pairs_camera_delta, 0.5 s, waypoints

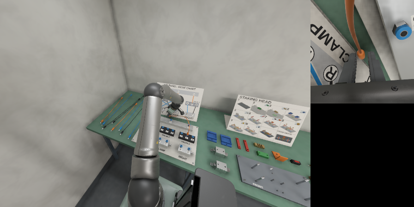R 131 107 978, -24 60 76, -66 47 -58, 19. Base. Head -67 39. Camera 729, 0 -78 -63

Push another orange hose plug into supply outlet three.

position x=+0 y=+1 z=+1 rotation rx=+0.0 ry=-0.3 rz=+0.4 grip=-19
